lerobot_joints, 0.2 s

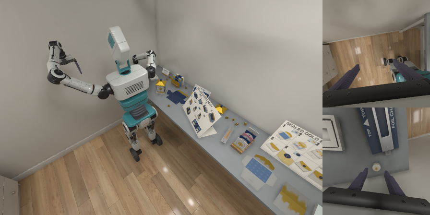R joints 99 39 -124 65 -83 57 -131, 630 -374 874, 24 -10 -97, 40 92 0, 62. L joints -10 134 33 86 134 -106 20, 378 370 1265, 0 0 -100, 0 -100 0, 128. Torso joints 383. Base. Camera -935 354 1909, 56 -40 -72, -61 -79 -3
{"right_j1.pos": 98.6, "right_j2.pos": 39.1, "right_j3.pos": -124.4, "right_j4.pos": 64.8, "right_j5.pos": -82.7, "right_j6.pos": 56.8, "right_j7.pos": -131.1, "right_grip.pos": 48, "left_j1.pos": -10.2, "left_j2.pos": 134.4, "left_j3.pos": 33.0, "left_j4.pos": 86.1, "left_j5.pos": 134.4, "left_j6.pos": -106.3, "left_j7.pos": 20.3, "left_grip.pos": 100, "t1.pos": 383.5, "forward.pos": 0.0, "left.pos": 0.0, "turn_left.pos": 0.0}

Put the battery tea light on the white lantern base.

{"right_j1.pos": 98.5, "right_j2.pos": 39.2, "right_j3.pos": -124.5, "right_j4.pos": 65.0, "right_j5.pos": -82.9, "right_j6.pos": 56.5, "right_j7.pos": -130.9, "right_grip.pos": 48, "left_j1.pos": -10.2, "left_j2.pos": 134.5, "left_j3.pos": 33.0, "left_j4.pos": 86.1, "left_j5.pos": 134.4, "left_j6.pos": -106.3, "left_j7.pos": 20.3, "left_grip.pos": 100, "t1.pos": 383.5, "forward.pos": -0.1, "left.pos": 0.0, "turn_left.pos": 0.0}
